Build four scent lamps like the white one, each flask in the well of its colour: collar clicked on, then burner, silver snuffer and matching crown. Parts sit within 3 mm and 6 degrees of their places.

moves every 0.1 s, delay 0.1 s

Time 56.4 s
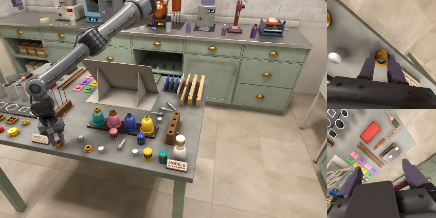C536 R288567597500600500431500573094e340489652 L376681432500600500404500473030e428575472

L520454507501498500500
L531456511500498500500
L540462516501498500500
L550470518501496500500
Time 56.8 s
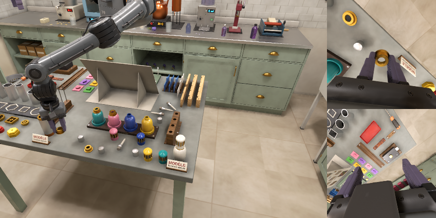C536 R288567597500600500431500573094e340489652 L384662435499600499404499471030e448561457

L554477520501495499500
L556487522501494499500
L558496522501493499500
L559500522501493499500
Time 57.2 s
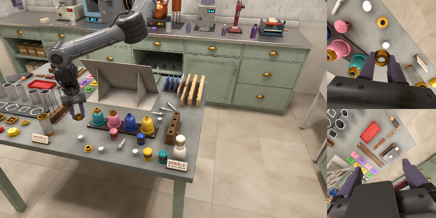C536 R288567597500600500431500573094e340489652 L407651443499600499407499464030e476555450

L558501522501493500500
L557501521501493500500
L557501521501494500500
L554501520501496499500
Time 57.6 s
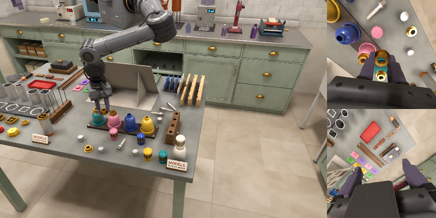C536 R288567597500600500431500573094e340489652 L433651453499600499411499454030e502555453

L549501518500497499500
L537500514500498500500
L524500509
L511500504500499500500
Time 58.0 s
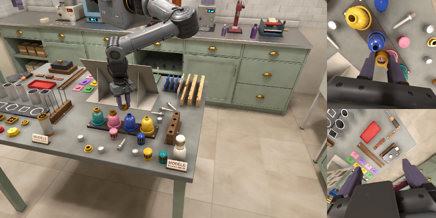C536 R288568597500600500431500573094e340489652 L455651461500600500414499450030e522554462

hold
hold
L500509500501500499490
L500518500
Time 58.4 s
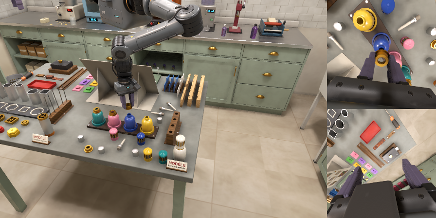C536 R288567597500600500431500573094e340489652 L457651462500600500414499449030e525553464

L500524500
L500525500
L500519500
L500512500
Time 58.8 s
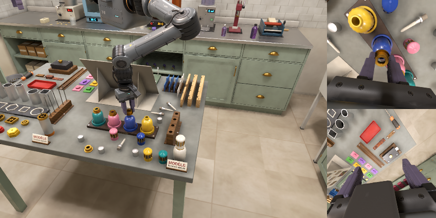C536 R288567597500600500431500573094e340489652 L457661462501600501414501449030e521556462

L500510500
L500510500e496499497
L500509500
L500512500
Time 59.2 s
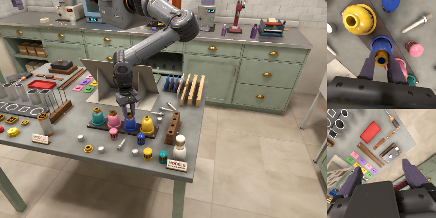C536 R288567597500600500431500573094e340489652 L457665462500600500414501449030e520557461

L500512500
L500512500500500500514
L500507500
L500502500
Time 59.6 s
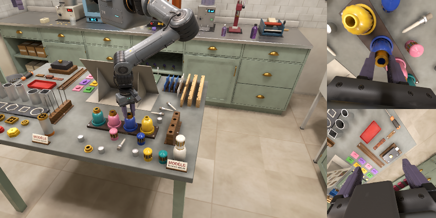C536 R288568597500600500431500573094e340489652 L457665462500600500414500449030e520556461

L500500500
hold
hold
hold
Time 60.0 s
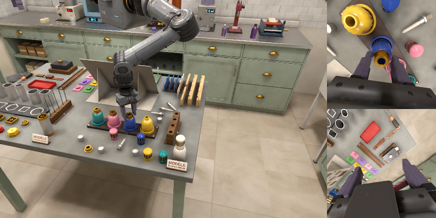C536 R288568597500600500431500573094e340489652 L457665462500600500414500449044e520557461

hold
hold
L500493500
L499487500
L495484496
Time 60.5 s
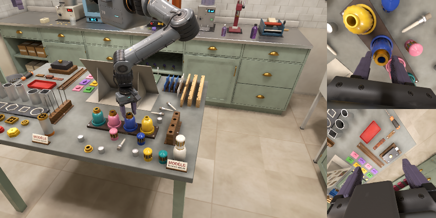C536 R288567597500600500431500573094e340489652 L457663462500600500414500449044e520556461

L488484490500499500503
L475490480500496500500
L464498472500494500500
L455503466500493500500
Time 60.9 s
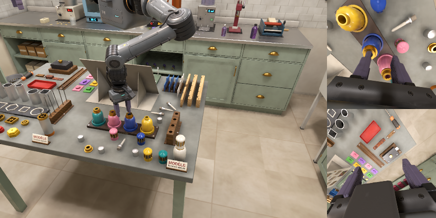C536 R288568597500600500431500573094e340489652 L449658455500600500416500445047e517555459

L452508462500491500500e448506483
L451517462499491500500e444508486
L454526464499492500500
L457532467500493500500
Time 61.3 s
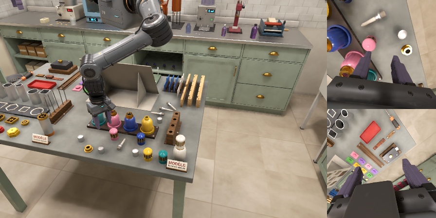C536 R288568597500600500431500573094e340489651 L428664439500600500424500435047e494559452

L462534470500494500500
L472527478499496501500
L483517486499497500500
L493508492499499500500
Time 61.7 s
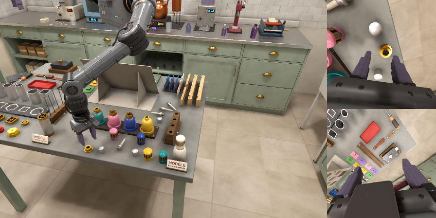C536 R288567597500600500431500573094e340489651 L413676428500600501430500429047e472567452

hold
hold
hold
L499506500
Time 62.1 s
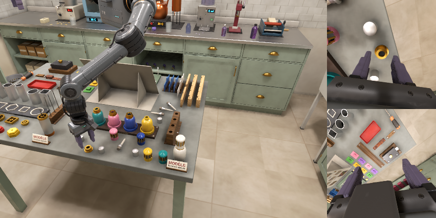C536 R288567597500600500431500573094e340489651 L412677426500600500430500429047e469569453

L499513500
L500517501
L501517500500499500479
L500514500
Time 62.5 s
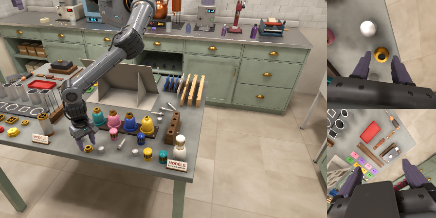C536 R288567597500600500431500573094e340489651 L412683426500600500430500429047e467571454

L499508501
L500503500
hold
hold
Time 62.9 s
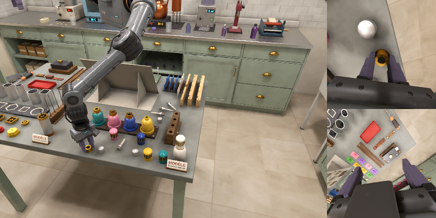C536 R288567597500600500431500573094e340489651 L412686427500600500430500428030e465574455

hold
L501501500500500500495
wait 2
L501496500
L501489500
L500477499
L502467501
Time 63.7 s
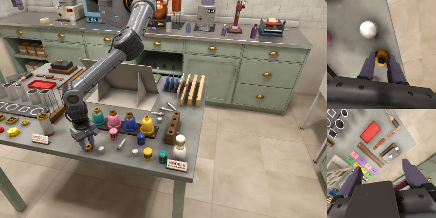C536 R288567597500600500431500573094e340489651 L412684427500600500430500428030e467573454

L512457505e527473492
L523452510500498500500e537470492
L535455515501497499500
L543462519501496499500
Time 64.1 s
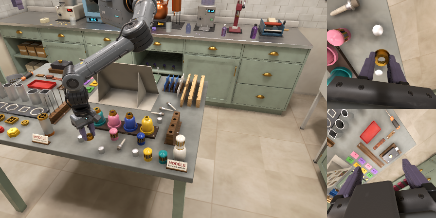C536 R288567597500600500431500573094e340489652 L417666429500600499431499427030e479562451

L550470522501495500500
L554479524501494500500
L556489525500492500500
L556496525500491500500
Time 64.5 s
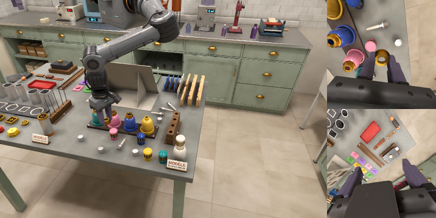C536 R288567597500600500431500573094e340489652 L439652438500600500437500423030e504555454

L556499525501492500500
L555500524501493500500
L551501522500495499500
L545501520500496499500
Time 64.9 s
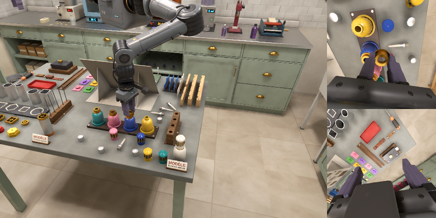C536 R288567597500600500431500573094e340489652 L464651449499600500447500415030e529552466

L532500514
L520500508500499500500
L509500504500499500500
hold
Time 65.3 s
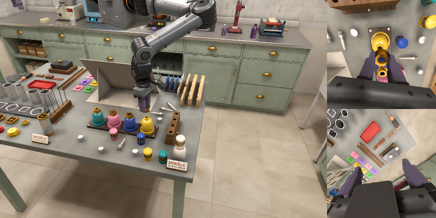C536 R288567597500600500431500573094e340489652 L479651456500600500450500413030e541549477

hold
hold
L499509500500500500490
L499518500
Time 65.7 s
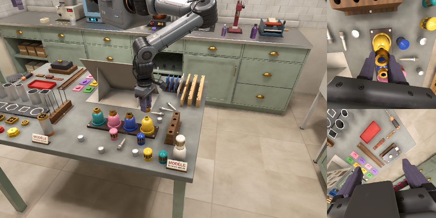C536 R288567597500600500431500573094e340489652 L479651456500600500451500413030e541549478

L499524501
L500525500
L500520500
L500512500
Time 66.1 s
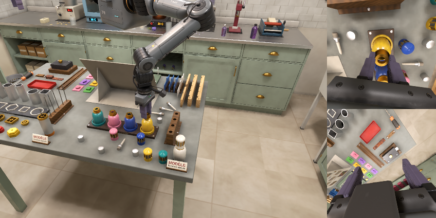C536 R288567597500600500431500573094e340489651 L479662456500600500451500413030e538551474

L501509500
L500509500
L500509500
L500512500
